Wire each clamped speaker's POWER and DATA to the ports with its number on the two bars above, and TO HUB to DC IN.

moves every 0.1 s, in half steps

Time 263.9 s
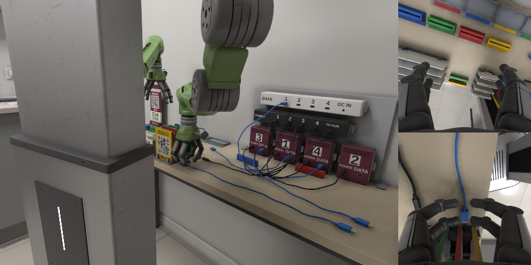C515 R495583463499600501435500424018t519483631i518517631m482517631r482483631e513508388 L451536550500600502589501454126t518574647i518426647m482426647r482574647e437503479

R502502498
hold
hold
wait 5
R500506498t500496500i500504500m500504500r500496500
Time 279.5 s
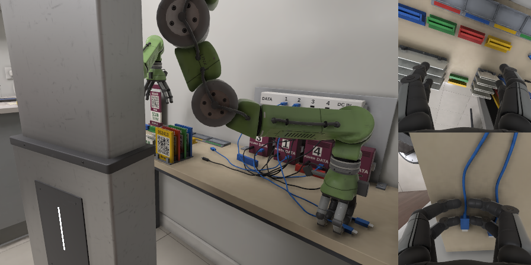C515 R589588379501600499571500570007t518488631i518511631m482516631r482484631e512514381 L451536550500600502589501454126t518574647i518426647m482426647r482574647e437503479

Rt500504500i500495500
Ri500495500
Rt500503500i500495500
Rt500503500i500495500
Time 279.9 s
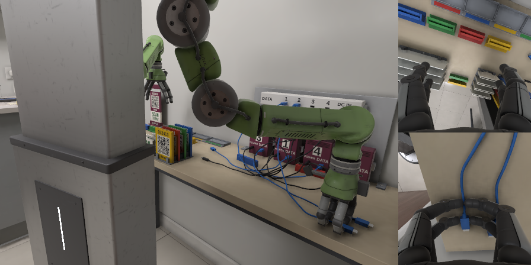C515 R589588379501600499571500570000t518491631i518507631m482516631r482484631e512514381 L451536550500600502589501454126t518574647i518426647m482426647r482574647e437503479

Rt500504500i500497500
Rt500504497i500493496m500493497r500508497
Rt500512491i500481486m500480488r500520488
Rt500519484i500471474m500471478r500529478
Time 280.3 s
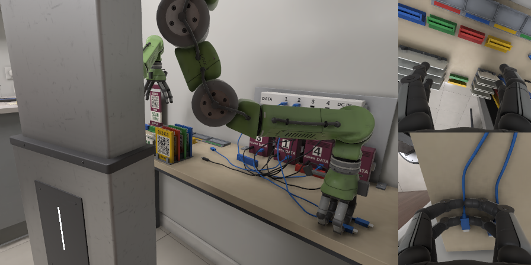C515 R589588379501600499571500570000t518493630i518506630m482514630r482486630e512514381 L451536550500600502589501454126t518574647i518426647m482426647r482574647e437503479

Rt500520483i500470472m500470476r500530475
Rt501519485i500471474m500471477r500531476
Ri500473476
Rm500470477
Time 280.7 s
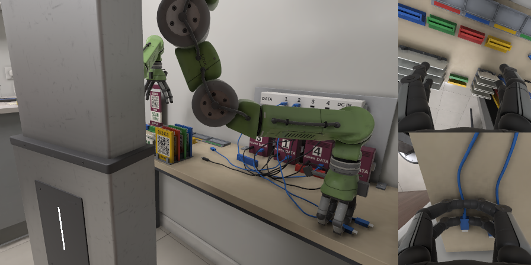C515 R589588379501600499571500570000t519495628i518503628m482514630r482486630e512514381 L451536550500600502589501454126t518574647i518426647m482426647r482574647e437503479

hold
Rt499517486
hold
hold
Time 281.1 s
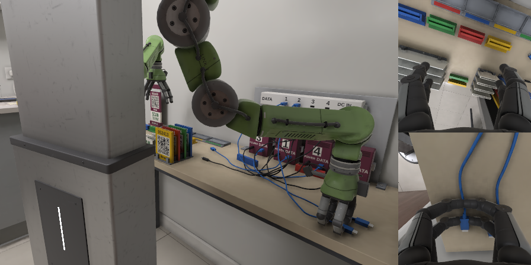C515 R589588379501600499571500570000t518495629i518504629m482514630r482486630e512514381 L451536550500600502589501454126t518574647i518426647m482426647r482574647e437503479

hold
Rt500519485
hold
R500486500
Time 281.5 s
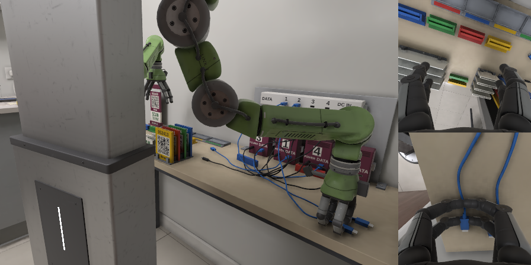C515 R589588379501600499571500570000t518494629i518504630m482514630r482486630e512514381 L451536550500600502589501454126t518574647i518426647m482426647r482574647e437503479

R502458502500496500500
R509442509500484500500
R514442521500466500500
R523454532500454500500
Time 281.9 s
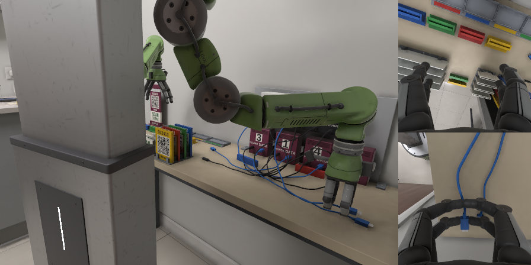C515 R591577382502600499558500581000t518494629i518504630m482513630r482486630e513512381 L451536550500600502589501454126t518574647i518426647m482426647r482574647e437503479

R529472538500448500500
R532486539500446500500
R534492539500446500500
R534496539500448500500
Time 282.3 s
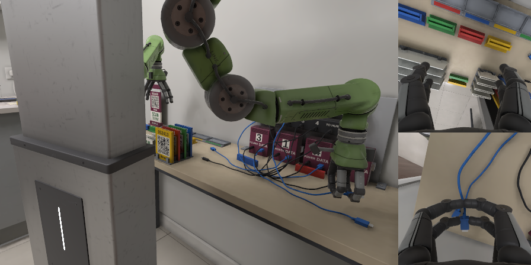C515 R598574391502600499522501598000t518494629i518504630m482513630r482486630e520511382 L451536550500600502589501454126t518574647i518426647m482426647r482574647e437503479

R534498541502448500500
R536500541502446500500
R536500539502448500500
R538500541500448500500
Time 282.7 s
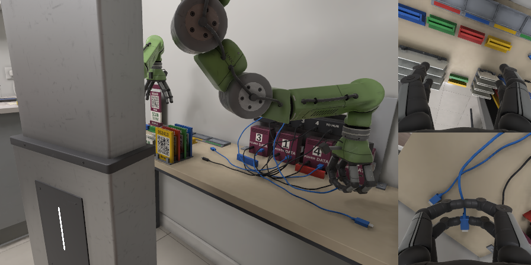C515 R606574400502600500483500599000t518494629i518504630m482513630r482486630e529509384 L451536550500600502589501454126t518574647i518426647m482426647r482574647e437503479

R538502541500448500500
R540502541502448500500
R540502541502448500500
R542504543502448498500
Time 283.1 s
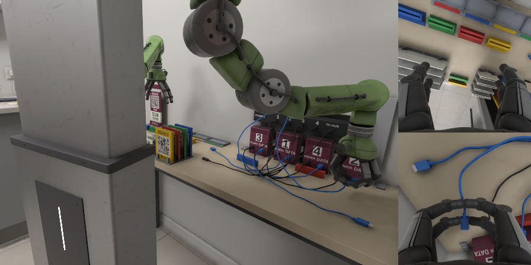C515 R615575410501600501446500584000t518494629i518504630m482513630r482486630e539507388 L451536550500600502589501454126t518574647i518426647m482426647r482574647e437503479

R546508546504448498500
R551516550506460499500
R551524552508480501500
R544526546508496501500
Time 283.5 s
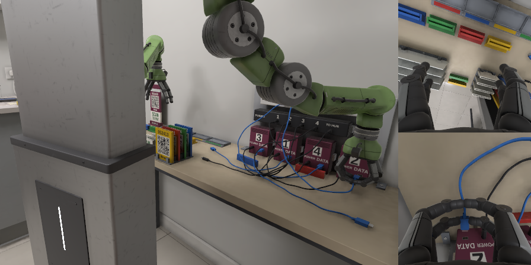C515 R626580421499600505427496569000t518494629i518504630m482513630r482486630e552504394 L451536550500600502589501454126t518574647i518426647m482426647r482574647e437503479

R533520535
R520510520
R505502508
hold
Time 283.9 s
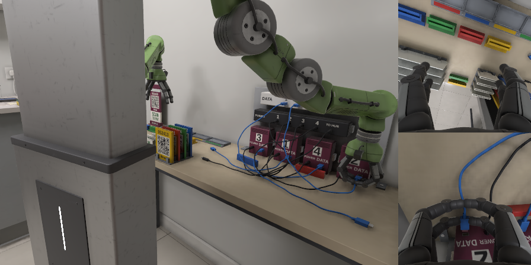C515 R630582425499600506428495569000t518494629i518504630m482513630r482486630e559501397 L451536550500600502589501454126t518574647i518426647m482426647r482574647e437503479

R496498498502500500500
hold
hold
hold
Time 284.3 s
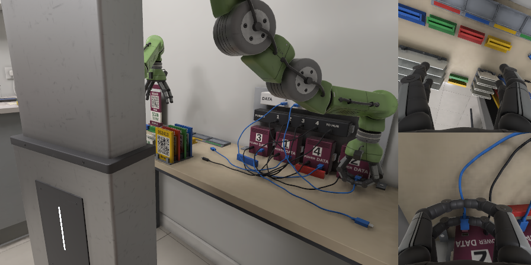C515 R630582425499600507428495569000t518494629i518504630m482513630r482486630e559501397 L451536550500600502589501454126t518574647i518426647m482426647r482574647e437503479

hold
hold
hold
R502494502
R507492507
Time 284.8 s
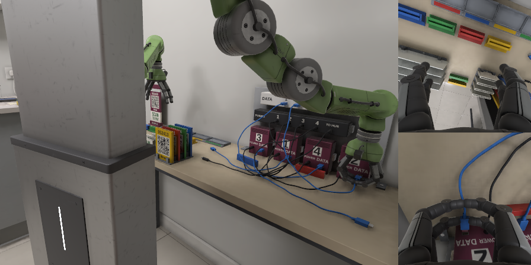C515 R630581426499600507428495569000t518494629i518504630m482513630r482486630e559501397 L451536550500600502589501454126t518574647i518426647m482426647r482574647e437503479

R507496507
R506500505
R504502504
R504500504
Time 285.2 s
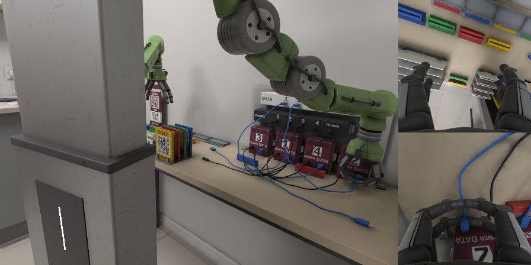C515 R632582427499600507428495569000t518494629i518504630m482514630r482486630e561500398 L451536550500600502589501454126t518574647i518426647m482426647r482574647e437503479

R502498504502500498500i500471474
R505496506
R507494507502500496500
R509494511504500496500m500470476
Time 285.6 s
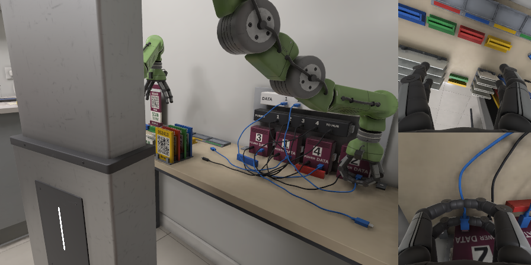C515 R632582428500600508428495569000t518494630i518504630m482513630r482486630e561500398 L451535550500600503589501454126t518574647i518426647m482426647r482574647e437503479

R513492513
R517492515504500496500
R517492515
R515492515
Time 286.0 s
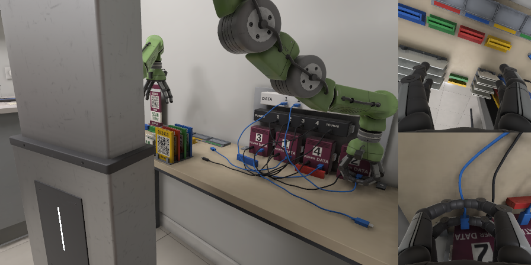C515 R633582429502600509428495569000t518494630i518504630m482514630r482486630e562499398 L451535550500600503589501454126t518574647i518426647m482426647r482574647e437503479

hold
R513492513
hold
hold
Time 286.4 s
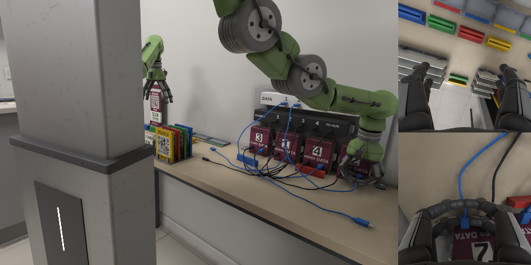C515 R633582429502600509428495569000t518494630i518504630m482514630r482486630e563499399 L451535550500600503589501454126t518574647i518426647m482426647r482574647e437503479

R506492505i500472475m500470477
R502492502t500512490i500480483m500477484r500524483
R500494500t500499497i500498495m500492494r500509494
R500494500t500489502i500512501m500504500r500497500
